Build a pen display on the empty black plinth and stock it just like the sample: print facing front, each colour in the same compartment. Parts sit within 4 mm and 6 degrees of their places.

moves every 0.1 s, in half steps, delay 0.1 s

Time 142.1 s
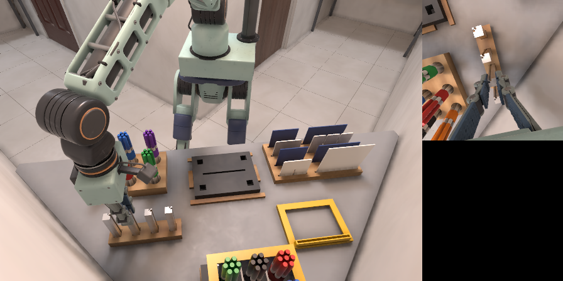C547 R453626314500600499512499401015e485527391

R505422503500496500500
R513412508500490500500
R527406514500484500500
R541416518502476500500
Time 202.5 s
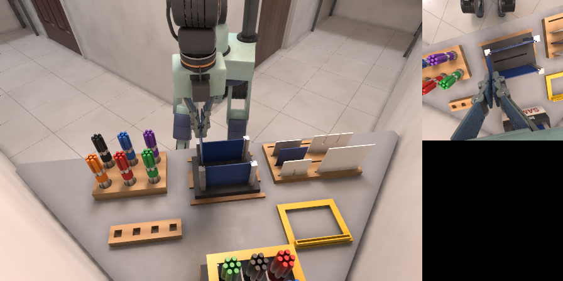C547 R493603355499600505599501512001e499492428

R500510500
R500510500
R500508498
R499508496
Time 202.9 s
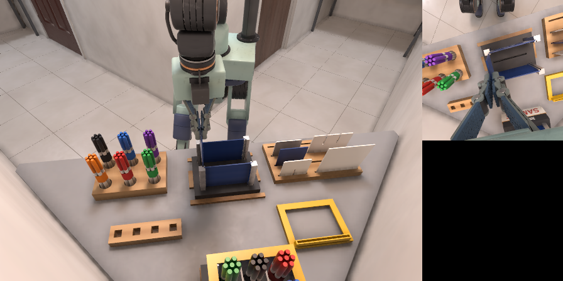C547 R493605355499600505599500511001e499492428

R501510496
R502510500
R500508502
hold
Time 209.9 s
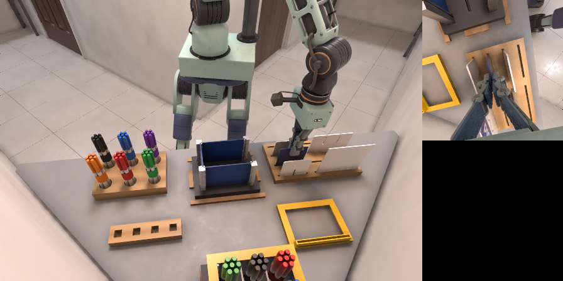C547 R559634367500600500488500599002e518503414

hold
hold
R500492500
R500482500
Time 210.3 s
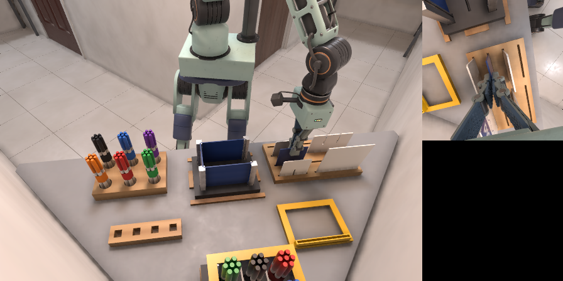C547 R559634367500600500488500599001e518503414

R498466500500502500500
R496450499500506500500
R489444498502514500500
R481446495502526500500
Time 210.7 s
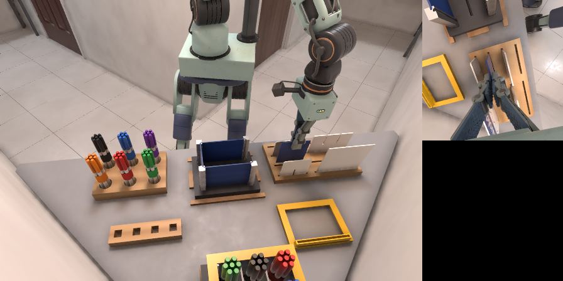C547 R559625366501600500492500600001e516500418

R475456494502534502500
R473464494502536502500
R472472492502536502500
R472476492502538502500
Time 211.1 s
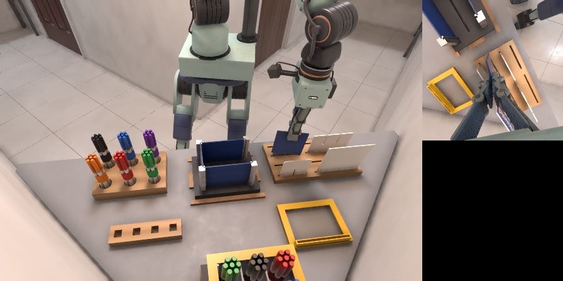C547 R553616365500600501517499599001e513496423

R473478494500536502500
R473478494500536500500
R471478495502536502500
R470478493502538502500
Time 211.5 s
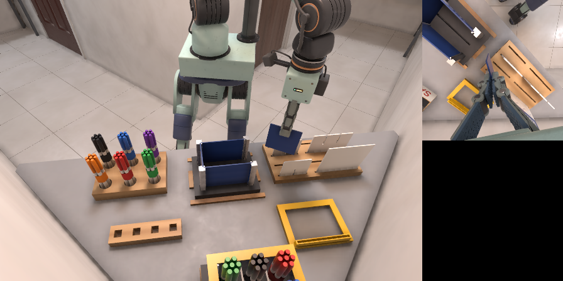C547 R547611364500600501544498590001e511494427

R474480492500538502500
R473480494500536502500
R473480494502536502500
R472478492502536502500
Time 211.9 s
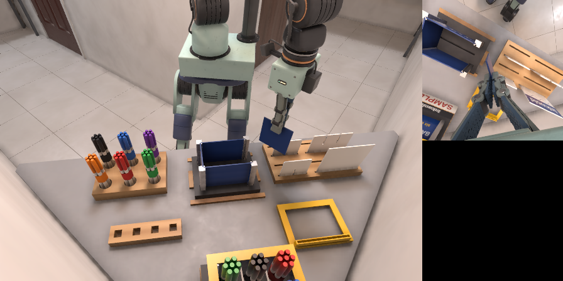C547 R541606363500600502567498574001e510492429

R472478492500536502500
R472478492500538502500
R473480494502538502500
R472482492502536502500
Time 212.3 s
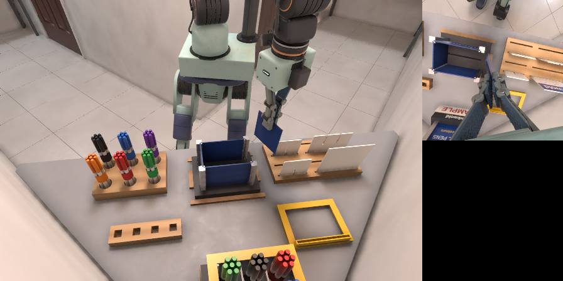C547 R535602361500600503585498552001e508491431

R471484495501536504500
R471486495501536504500
R475496494500536502500
R474508492500534502500
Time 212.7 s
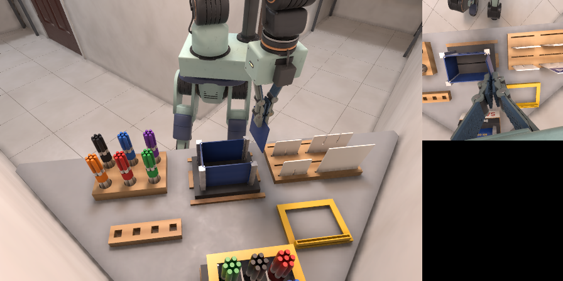C547 R529598360499600504596499527001e507491433

R481520495500526502500
R489524498
R498520500500504500500
R500510500
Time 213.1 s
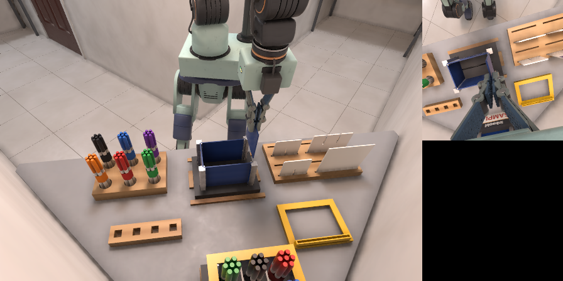C547 R525602359499600505599500512001e507491431

hold
hold
R500504500
R500510500
R500510500
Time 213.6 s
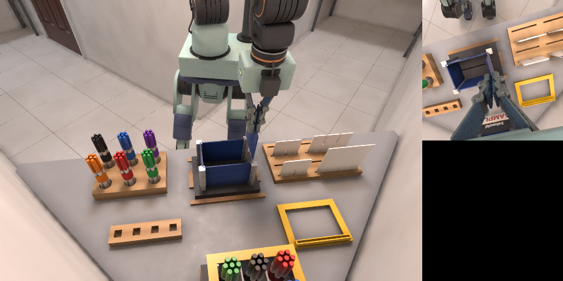C547 R525603359499600505599500511001e507492430

R500508500
R500508498
R501508496
R502508498
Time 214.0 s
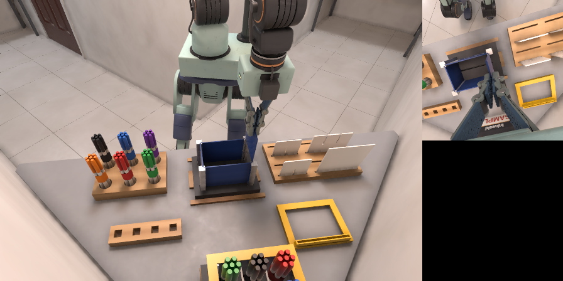C547 R525606359499600505599500511001e508492429

R500510500
hold
hold
R500500500
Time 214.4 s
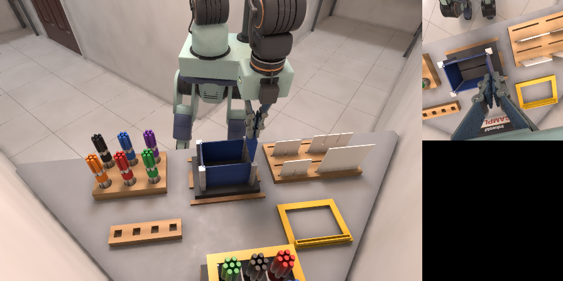C547 R525607358499600505599500512001e508493428

hold
R500502500
R500510502498500500500
R499520504496500499500
R499534506494500499500
R499546506492500499500
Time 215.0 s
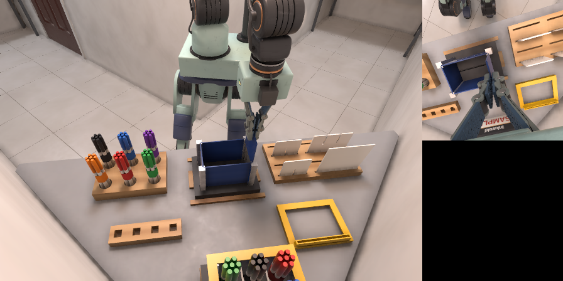C547 R525609359499600504599500511001e508493428

R501554506
R500554502
R500552500
R500546500
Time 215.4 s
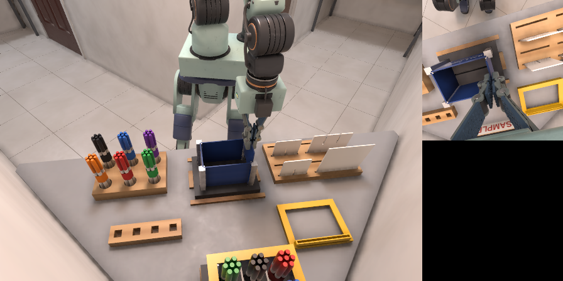C547 R525621360500600500599500511001e509494425

R500532500
R500518500
hold
hold
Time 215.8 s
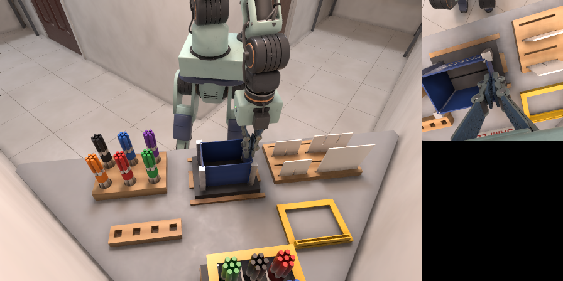C547 R525628360500600500599500511001e510497421

hold
R500500500500500500510
R500500500500500500507
hold
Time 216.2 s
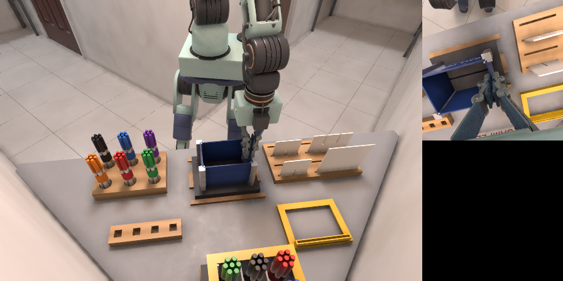C547 R525628360500600500599500511006e510497421

hold
hold
R500490500
R500478500
R500460500
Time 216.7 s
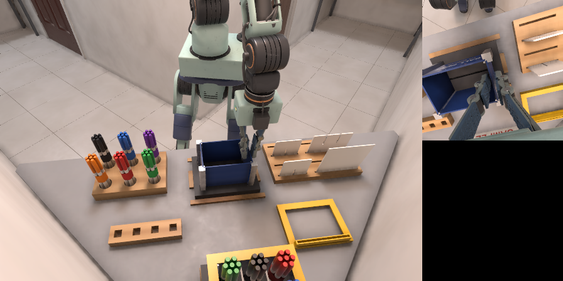C547 R525628360500600500599500511013e510497421

R504452501500498500500
R517458505500488500500
R532470509500478500500
R545484513500470500500
